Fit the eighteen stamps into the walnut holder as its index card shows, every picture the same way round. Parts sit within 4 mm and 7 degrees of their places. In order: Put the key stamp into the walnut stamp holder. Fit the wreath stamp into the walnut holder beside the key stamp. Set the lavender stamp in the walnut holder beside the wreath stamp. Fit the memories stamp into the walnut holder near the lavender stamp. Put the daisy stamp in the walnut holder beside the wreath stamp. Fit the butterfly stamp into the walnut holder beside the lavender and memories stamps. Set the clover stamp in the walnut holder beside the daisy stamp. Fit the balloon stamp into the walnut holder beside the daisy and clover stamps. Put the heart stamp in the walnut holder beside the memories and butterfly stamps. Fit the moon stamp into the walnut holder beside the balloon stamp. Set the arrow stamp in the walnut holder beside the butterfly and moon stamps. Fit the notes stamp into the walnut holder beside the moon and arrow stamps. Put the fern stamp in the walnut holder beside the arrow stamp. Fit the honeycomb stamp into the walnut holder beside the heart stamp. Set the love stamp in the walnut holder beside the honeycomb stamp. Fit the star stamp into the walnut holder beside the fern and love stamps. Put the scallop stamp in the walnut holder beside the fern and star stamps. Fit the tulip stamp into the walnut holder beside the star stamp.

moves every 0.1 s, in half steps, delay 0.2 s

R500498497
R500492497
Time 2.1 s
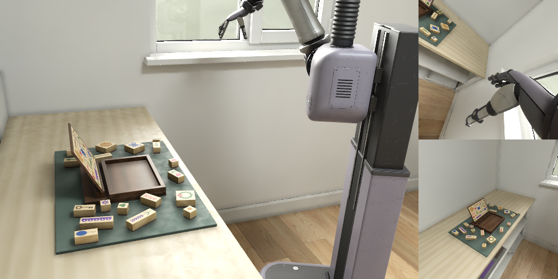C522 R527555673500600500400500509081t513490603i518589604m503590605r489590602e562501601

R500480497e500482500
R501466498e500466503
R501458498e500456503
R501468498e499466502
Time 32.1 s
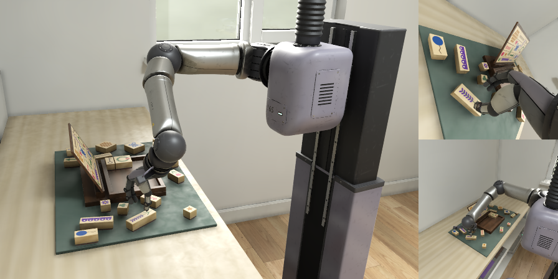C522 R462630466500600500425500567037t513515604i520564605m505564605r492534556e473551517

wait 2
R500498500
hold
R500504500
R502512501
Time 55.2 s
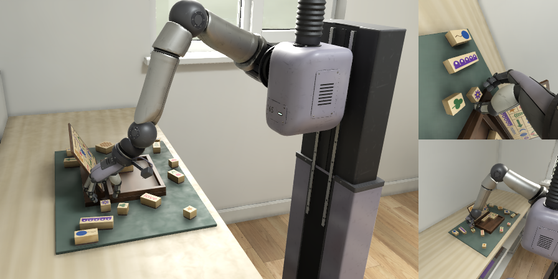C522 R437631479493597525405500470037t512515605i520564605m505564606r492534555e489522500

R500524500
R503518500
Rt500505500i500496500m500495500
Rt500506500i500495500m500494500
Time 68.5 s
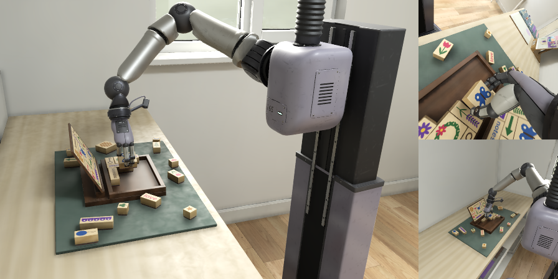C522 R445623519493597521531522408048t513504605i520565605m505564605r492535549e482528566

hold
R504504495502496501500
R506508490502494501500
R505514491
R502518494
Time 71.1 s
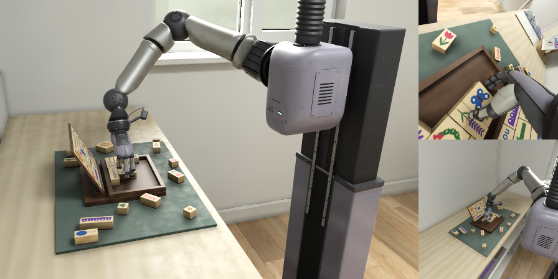C522 R444631517492597521534523409061t513499604i520573605m505572606r492534550e479533563

R507470453494512498500t500512500i500489500m500490500
R510480419487520497500t500505500i500498500m500498499
R514492393483528495500i500498500m500498500
R517502377480532496500t500504500i500497500m500497500
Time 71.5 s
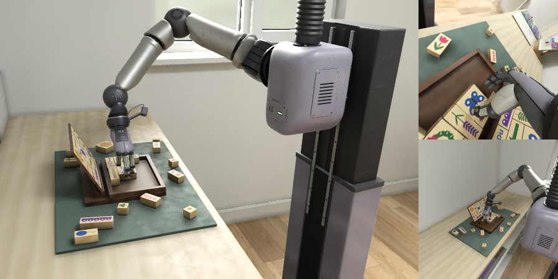C522 R445627514494598520532521408050t513507605i520569605m505570606r492534555e479531562

R517508371479534497500
R516512378480532499500m500496500
R516514394483528498500t500503500i500498500
R513514418487520499500t500501500
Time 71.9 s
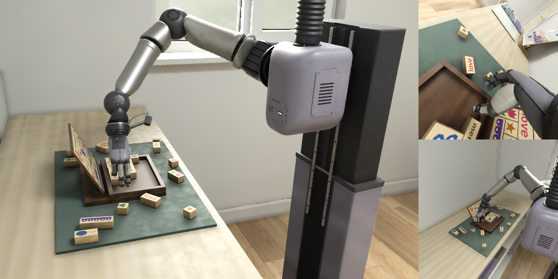C522 R447627493499599510515510402041t513512605i520565605m505566605r492534555e476532554

R511514445492514501500
R506510468494508500500
Ri500501500
hold
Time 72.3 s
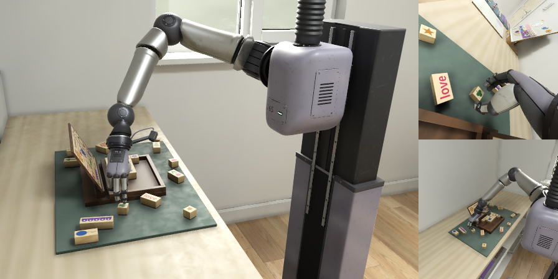C522 R449630477500600502501502400037t513515605i520564605m505564605r492534555e473535546

R503500500499500502500
hold
hold
hold
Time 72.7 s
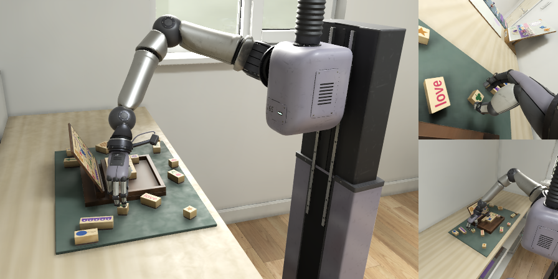C522 R450631476500600500499500400037t513515605i520564605m505564605r492534555e473536546

R501508498
R501518498
R501524498
R500524500
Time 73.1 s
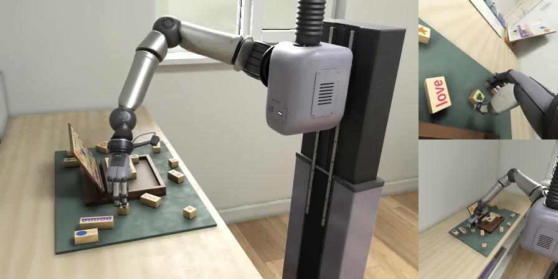C522 R450632476500600500499500400037t513515605i520564605m505564605r492534555e473536546

R501516498
R503508500
hold
hold
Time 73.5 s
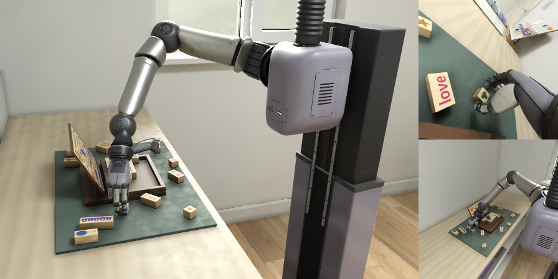C522 R450636476500600500499500400037t513515605i520564605m505564605r492534555e472539545

hold
Rt499505500i500495500m500495500
hold
Rt500505500i500495500m500495500
Rt500505500i500494500m500495500
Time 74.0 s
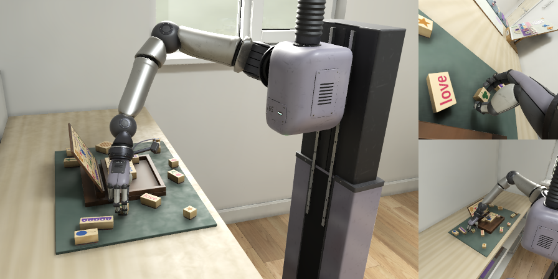C522 R450636476500600500499500400033t513517605i520562605m505562605r492534555e472540546

Rt500504500i500495500m500495500
Rt500505500i500494500m500495500
Rt500501500i500499500m500499500
Rt501506499i499497499m500498499r500500499
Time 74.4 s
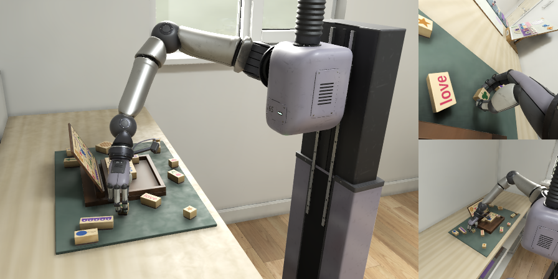C522 R450636476500600500499500400023t513521605i520556606m505556606r492534555e472540546

R501500498t501508498m500497498r500500497
Rt501509498i499495499m500496499
Rm500496499
Rr500500498
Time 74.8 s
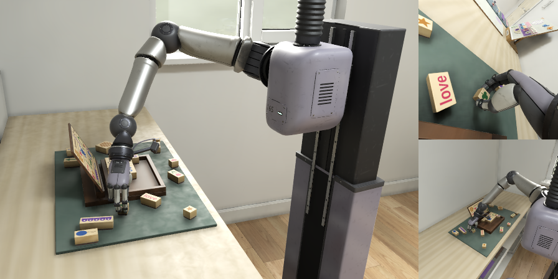C522 R450636476500600500499500400021t513522605i520556605m505556605r492534553e472540546

R501492498r500500498
R501480498
R502460504t500508498r500501498
R504442514500498500500
R504436538500494500500
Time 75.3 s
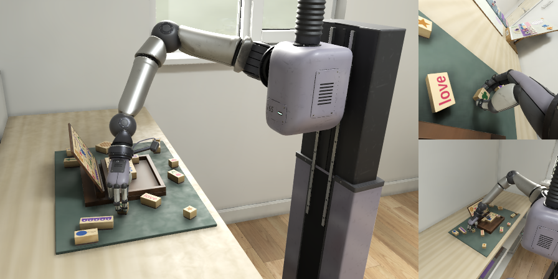C522 R449635476500600500499500400021t513522605i520556606m505556606r492534551e472539546

R506444572500490500500
R507462602500486500500
R507478623500482500500
R507490631501480498500
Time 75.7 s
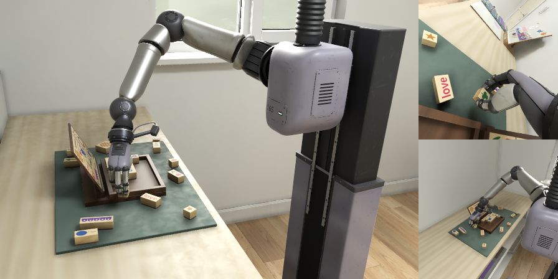C522 R450625482500600500502500400021t512522605i520555606m505556606r492535549e475532553

R508496634503480500500
R509500635503480500500
R508502637502480501500
R508502634500480500500
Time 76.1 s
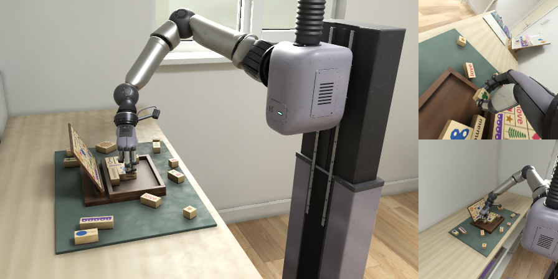C522 R451622505500600500513500401021t512522605i520555606m505556606r492535549e483533572

R506502633501482498500
R507504620501482498500
R506506603503486500500e541522538
R507508578503488500500
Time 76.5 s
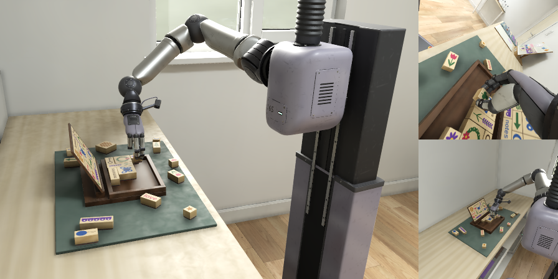C522 R452622529500600499525499403021t512522605i520555606m505556606r492535549e494539587

R503510551
R502508528
hold
hold
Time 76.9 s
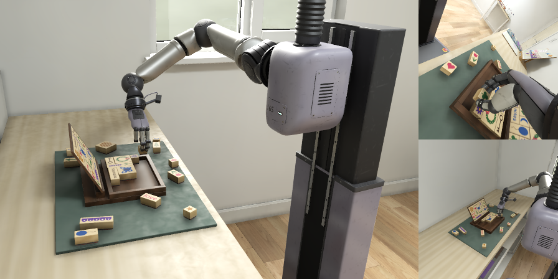C522 R453624544500600500532500405021t512522605i520555606m505556606r492535549e500542592

hold
hold
R503502500
R503508500
R503512500
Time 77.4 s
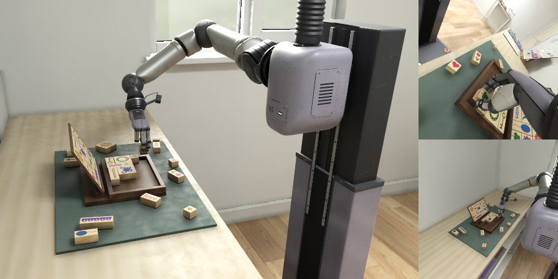C522 R453624546500600500533500405021t512522605i520555606m505556606r492535549e500543593

R501516498
R497512497
R494508495
hold
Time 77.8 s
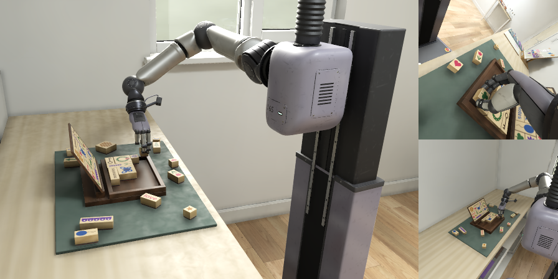C522 R453627546500600500533500405021t512522605i520555606m505556606r492535549e500544593

R497502497
R498508499
R501516498
R501520498
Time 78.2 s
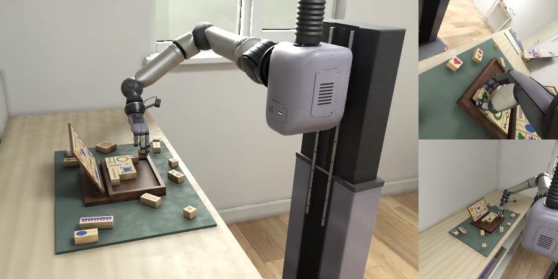C522 R452628546500600500533500405021t512522605i520555606m505556606r492535549e499544592

R501520498
R499514502
R499506504
hold
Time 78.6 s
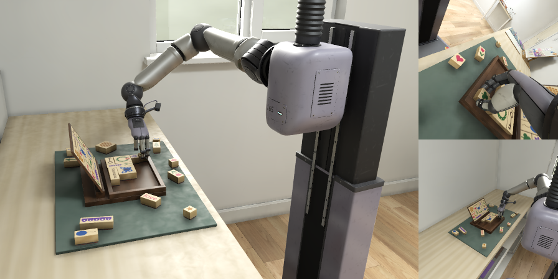C522 R452632546500600500533500405021t512522605i520555606m505556606r492535549e497545591

hold
Rt502508499i500496499
hold
hold
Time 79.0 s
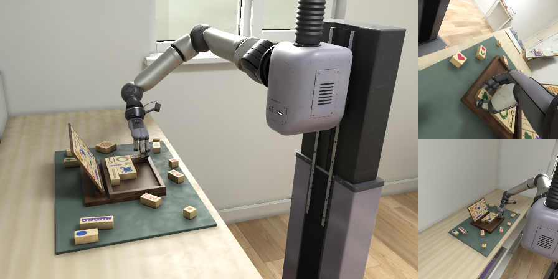C522 R452632547500600500533500405021t512522605i520555606m505556606r492535549e497546591

Rt501504499i500498499m500498499
Rt499500500i499500500m499500500
Rt500498500i500501500m500502500
Rt500497500i500503500m500503500
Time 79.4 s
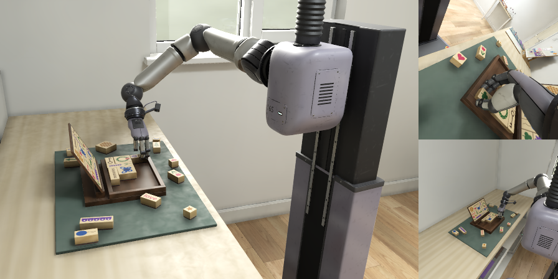C522 R452632547500600500533500405022t513522605i520556606m505556606r492535549e497546591

Rt500496500i500504500m500504500
Rt500494500i500506500m500505500r500500502
Ri500504500r500499504
Rt500495499r500499504
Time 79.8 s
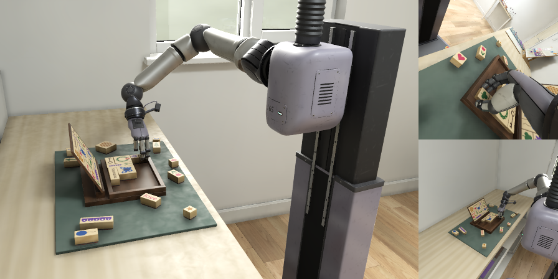C522 R452632547500600500533500405028t512519605i520559606m505560606r492535549e497546591

Rt500499500r500499504
Rt500501500
R501492498t500502500
R501480498
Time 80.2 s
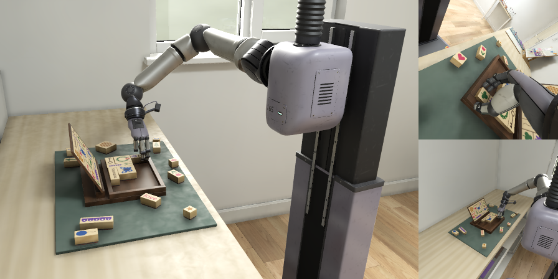C522 R452632547500600500533500405036t512514605i520562606m505563606r492534554e497546591

R499468486t500499500i500502500m500502500
R495460466
R490464435500502500500
R484474403
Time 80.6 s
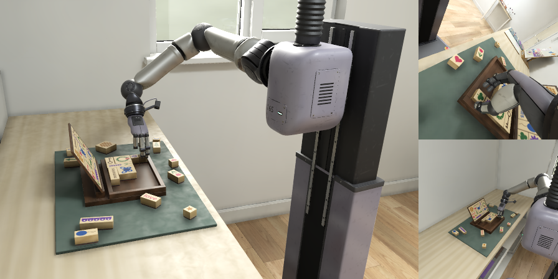C522 R452629545500600500532500405035t512515605i520563606m505563606r492534555e498545591

R479488378
R479498362
R479504357
R479506357
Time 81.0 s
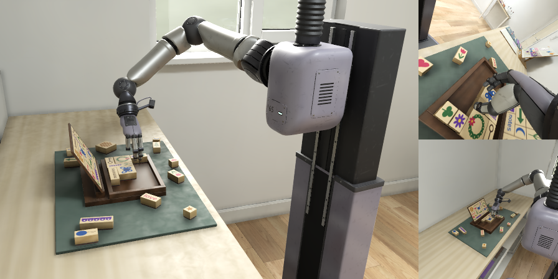C522 R448624529500600501532501405037t512515605i520564606m505564606r492534555e491539584

R476506357499502502500
R476506357
R476506357
R478506358499502502500
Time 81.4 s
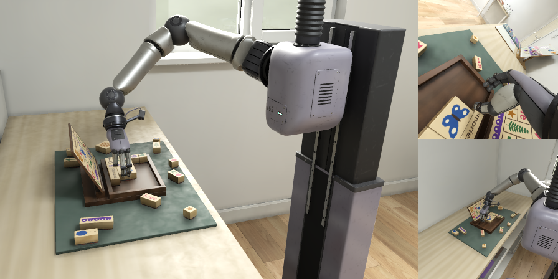C522 R444626503500600501531501405037t512515605i520564606m505565606r492534555e479537566

R478506358
R479506360
R478506361500502500500
R478506364
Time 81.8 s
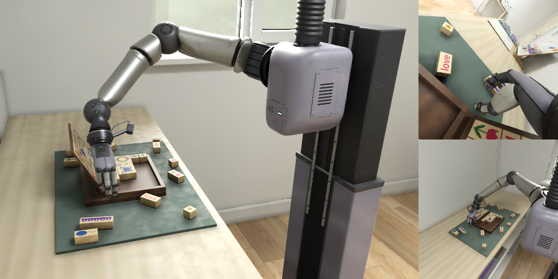C522 R440627478500600501531501405037t512515605i520564606m505565606r492534555e472540546

R482506375
R484508393499502502500
R488508420
R492510448
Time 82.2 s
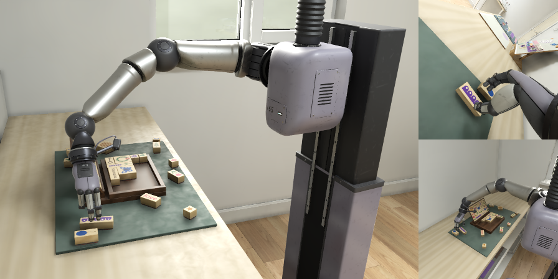C522 R436629454501600501530501405037t512515605i520564606m505565606r492534555e471548524

R497508473
R501504487
hold
hold
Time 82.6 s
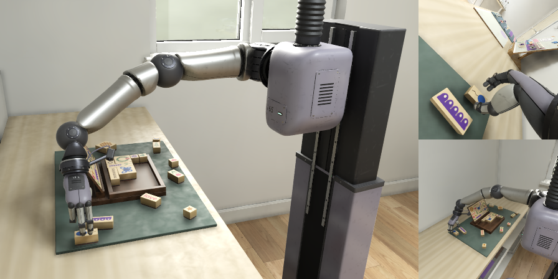C522 R434631445500600501529500404037t512515605i520564606m505565606r492534555e474556512

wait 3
R502498501
hold
R502498501
R502498501
hold
hold
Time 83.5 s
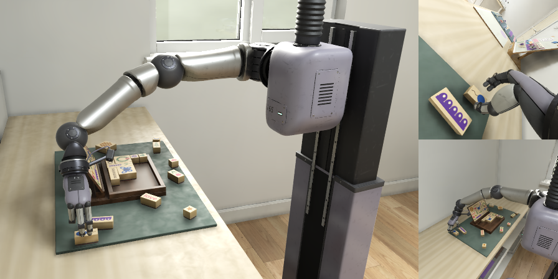C522 R434631445500600500529500404037t512515605i520564606m505565606r492534555e474557512

hold
R503508500
R503518500
R503524500
R501522498499502502500
R503516500
